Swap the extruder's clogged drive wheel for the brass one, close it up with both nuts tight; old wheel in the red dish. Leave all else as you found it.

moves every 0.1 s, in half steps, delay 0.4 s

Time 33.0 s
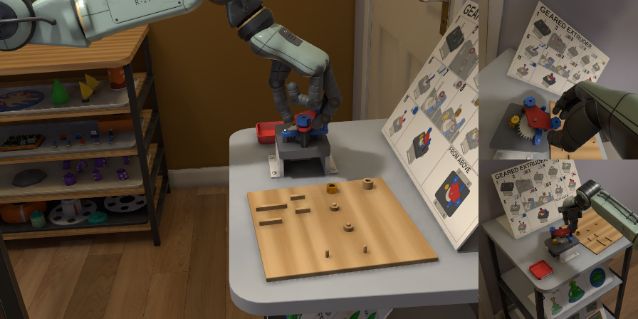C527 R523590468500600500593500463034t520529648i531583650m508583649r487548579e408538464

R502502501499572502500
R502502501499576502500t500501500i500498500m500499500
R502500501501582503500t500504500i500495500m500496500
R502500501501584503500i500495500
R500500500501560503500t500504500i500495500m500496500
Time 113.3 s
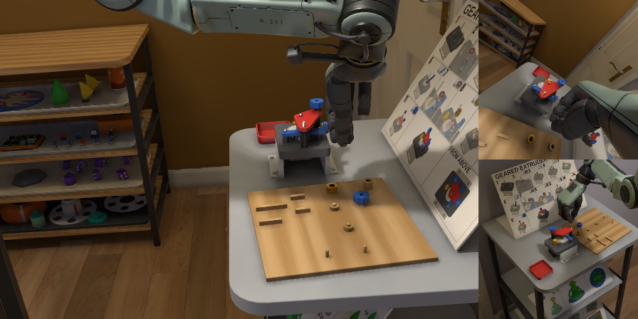C527 R539596457500600500507500600000t520551648i530562649m509561649r487549576e461523450

R495490520500538500500t500494500
R495492520501538498500i499503500m499502500
R493492519501536498500
R493492519500536500500
R496492518500538500500
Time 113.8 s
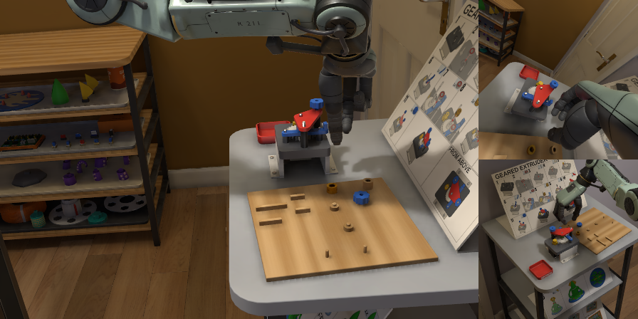C527 R538594461500600500533500594030t519531649i532580650m509581650r487549580e450529453

R495492520500538500500
R495492520500536500500
R495490520499536497500
R496490518499538497500
R495492520500536500500
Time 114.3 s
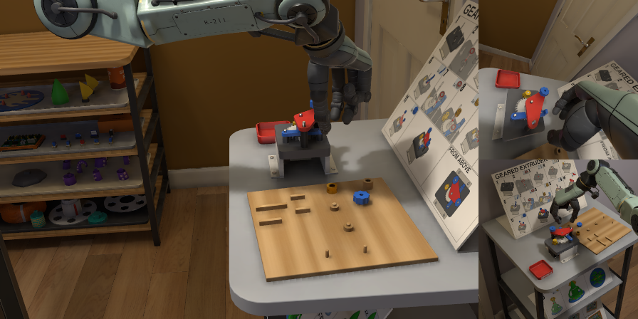C527 R536591466500600500565500576033t520530649i531582650m508583650r487549580e437534458

R495492520500536500500
R496490518500538500500
R495492520500538500500
R495492520500536500500
R495492520501536498500
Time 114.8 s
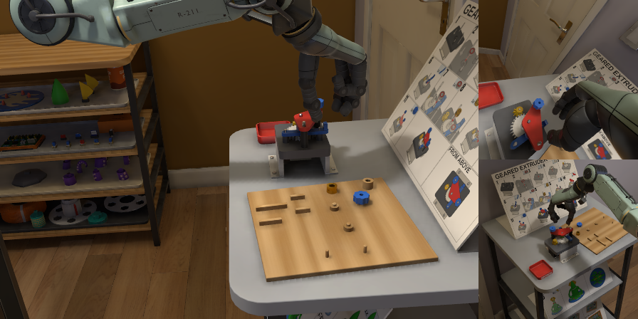C527 R535589471500600500587500549033t520530649i531582650m508583650r487549580e426537463

R496490518501536498500
R496492518500536500500
R495490520500538500500
R495490520500538500500
R497490521500536500500
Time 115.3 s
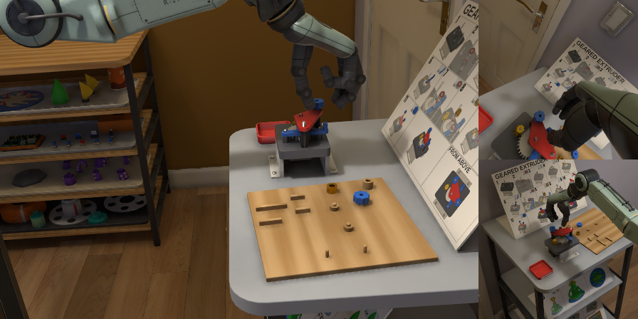C527 R534586477500600500599500514033t520530649i531582650m508583650r487549580e419538465

R497490521499536502500
R496492518499536502500
R497496516500532500500
R498510513500522500500
R499528506499510502500
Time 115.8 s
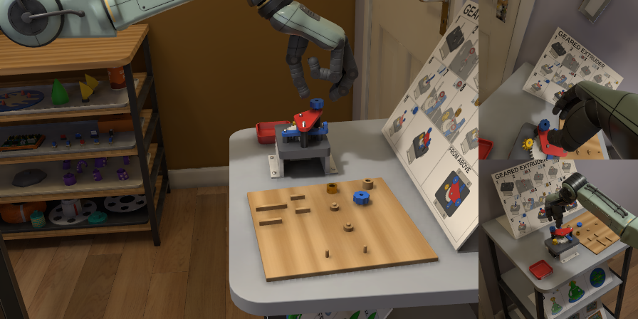C527 R532584482501600501598500478033t520530649i531582650m508583650r487549580e418538466

R499534502
R500530500500500500500
R498518499
R498506499
hold
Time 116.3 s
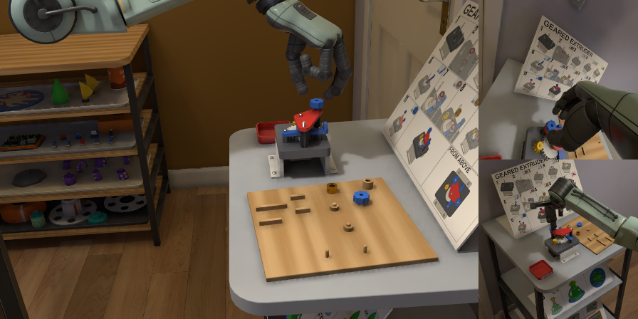C527 R531585485500600500589500455034t520530649i531582650m508583650r487549580e421537468

Rt500502500i500499500m500499500
Rt500505500i500495500m500496500
Rt500506500m500495500
Ri500494500m500495500
Rt500504500i500494500m500495500
Rt500504500i500494500m500495500
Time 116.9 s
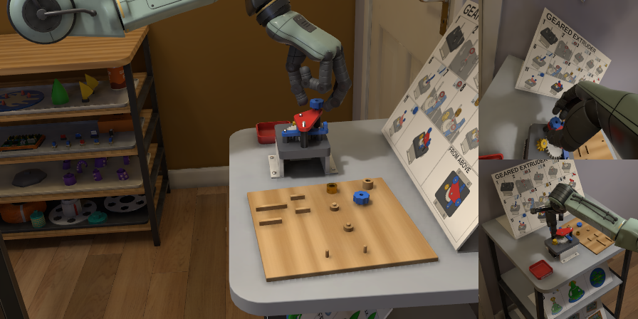C527 R531590485500600500589500455033t520530649i531582650m508583650r487549580e421537468

Rt500499500i500497500m500495500
Ri499500500m500495500
Rt500509498i499495499m500497499r500500499
Rt501519495i498490497m500494497r500500496
Rt501520494i499489496m500493496
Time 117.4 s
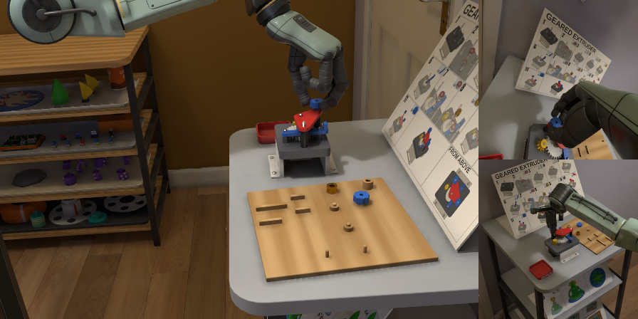C527 R531590485500600500589500455020t520536649i531575651m508575650r487549580e421537468

Rt502519494i498489496m499492496r500500496
Rr500500497
Rr500500497
Rm500492497r500500497
Rr500501497
hold
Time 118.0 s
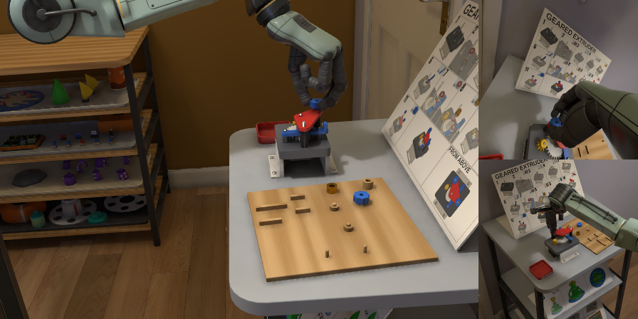C527 R531590485500600500589500455016t520538648i531573650m508573649r487549576e421537468

R500500500500498500500r500501497
R500500500500480500500
R500500500500458500500r499501497
R501500498500448500500t501519494i498488496
R499500497500446500500t502522493i498487496m500491496r499502499
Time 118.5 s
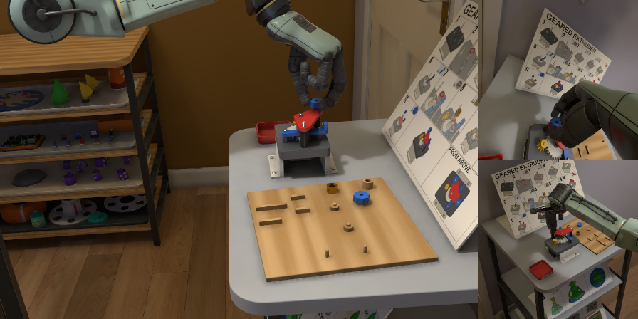C527 R531590485500600500589500455016t520538648i531573650m508573649r487550571e421537468

R498500499501446498500t502524492i498486495m500489495
R500500500503448499500t503525491i498485495r500501500
R500500500502450501500
R501500498500448500500i497486495
R501500498500446500500
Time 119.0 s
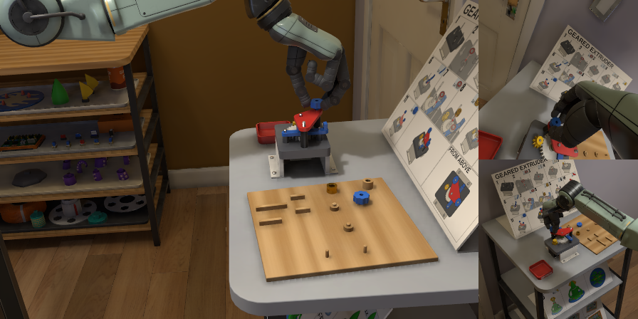C527 R531590485500600499600500490016t519538648i531573650m508573649r486551568e417538466

R500500500500446500500
R500500500500444500500
R501500498502440501500
R501500498501436503500
R501500498499432502500
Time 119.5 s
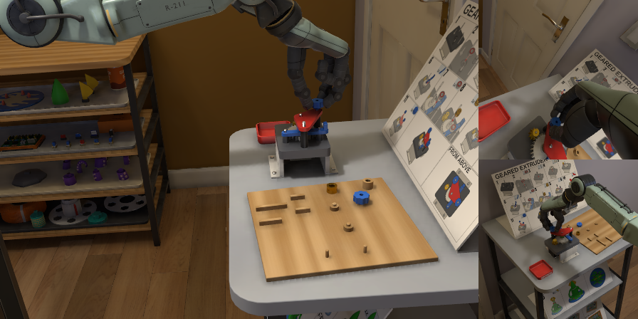C527 R531590485500600500591500540015t519538648i532572650m508573649r486552568e420538465

R500500500500426500500
R500500500500420500500
R501500498499416502500
R501500498498412504500
R502500501498410504500
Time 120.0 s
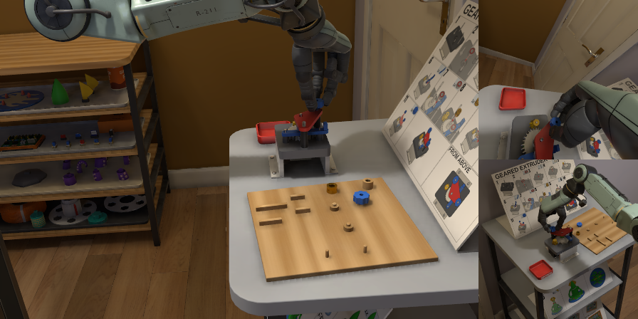C527 R531590485501600500553500585015t519538648i532572650m508573649r486552568e434535463

R500500500499410502500
R500500500499432502500t504525492i497485495
R500500500498468504500
hold
Rt504522493i496487495m499490496
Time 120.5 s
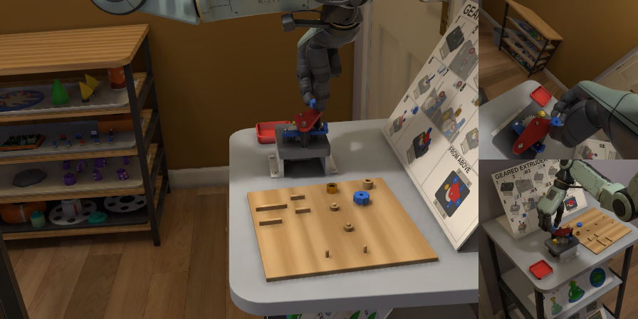C527 R532590485501600500474500597015t519538648i532572650m508573649r486552568e459525462

Rt504518494i497489496m499493497
R498494499t504516496i497490497
R500484500t503515496i498490497m500494498
R500480496500502500500t502514496m500495498
R501482489500506500500t501513496i498490497
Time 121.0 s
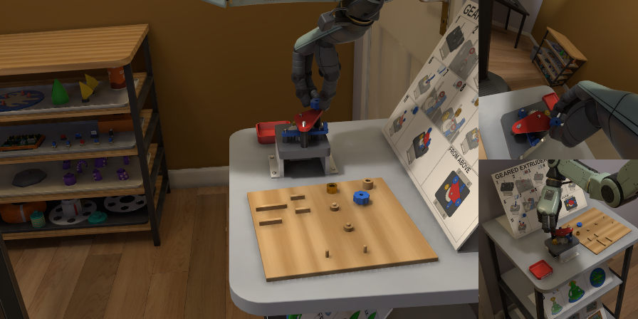C527 R532590485500600501445499584015t519538649i532572650m508573649r486552568e468520463

R506494474500514500500m500496499
R512510457500524500500t501512497i498491497
R515522443500532500500
R513524437500536500500t502513496
R514524435500536500500
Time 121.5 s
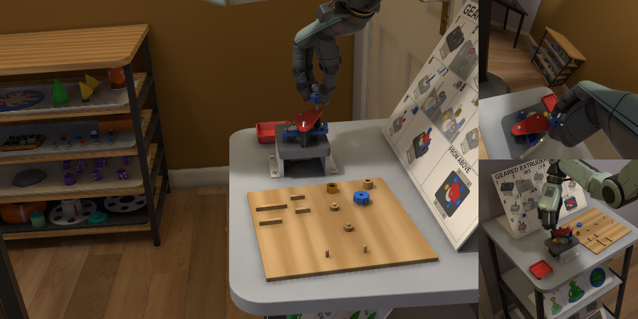C527 R532586484500600500447500585016t521538649i531573650m507573649r486552568e467520463

R515524436498536499500t502516496i498490497m500495498
R517524437499536497500t502517495m500494497
R515524436499536497500
R516524435498536499500i498489496
R515524436500536500500
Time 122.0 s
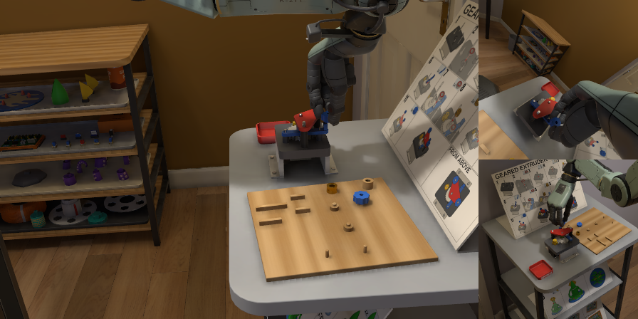C527 R536591469499600501475499597016t520537649i531573650m507573650r486552568e465521455

R515524436500536500500
R515524436498536499500
R515524436498536499500
R515524436498536499500
R515522438499534497500
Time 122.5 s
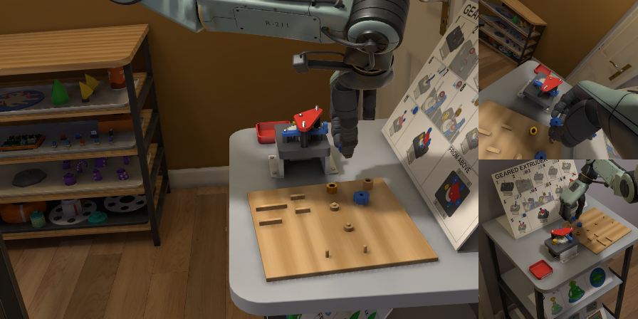C527 R540598451499600501510499600016t520538649i530573650m507572649r486552568e464521446

R515522441499532497500t501516495m500495498
R511526454498526499500
R507530472498516499500
R503532488498506499500
R503530499498502499500
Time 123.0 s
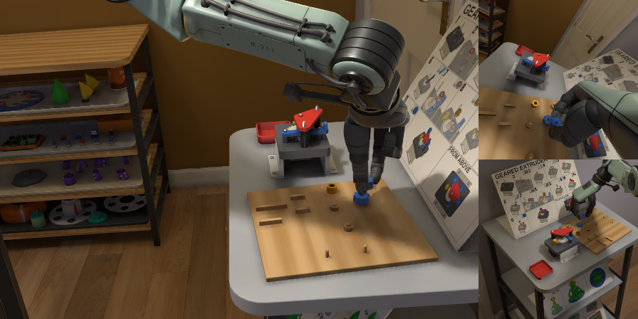C527 R545605433500600501543499590016t520538649i530573650m507572649r486552568e464518438

R502520501t501508498i499495498m500497499
R500508500t501500500i500499500m500499500
Rt500499500i500501500m500501500
hold
Rt500500499i500501500m500501500
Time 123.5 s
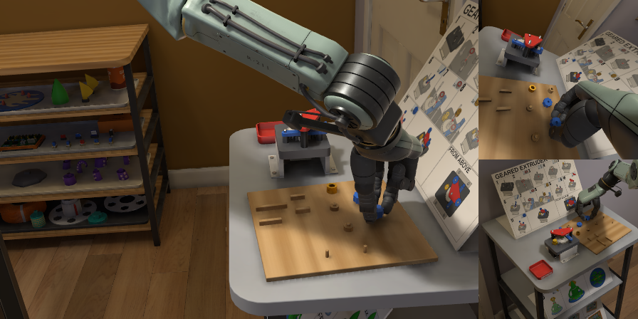C527 R547613426500600501555500583016t519538649i530573650m507573649r486552568e468513433

Rt500499500i500501500m500502500
Rt500495500i500505500m500506500r500500501
Rt500492500i499509499m500509500r500498505
Rt500495500i500507500r500499506
Rt500498500m501503500r500499506
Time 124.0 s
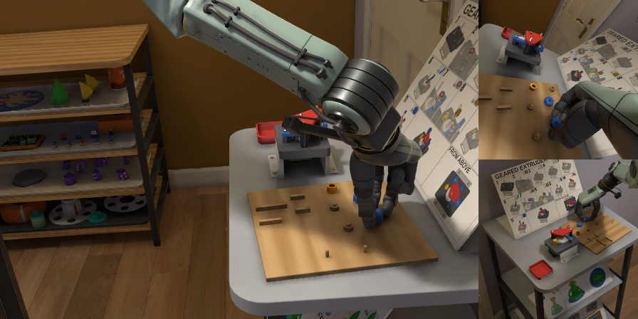C527 R547614426500600500555500583020t519535649i531575650m507574650r486552568e469512432

Rr500499506
Rt500501500i500499500r501498505
Rr501498504
hold
hold
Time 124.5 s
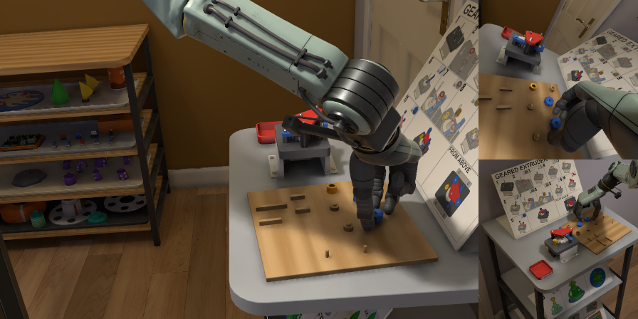C527 R547614426500600500555500583035t519529649i531583650m508583650r486551573e469513432

R499486502r500500501
R499470502
R498464508
R496462513t500498500i500502500m500502500
R490470524500498500500t500495500i500505500m500505500
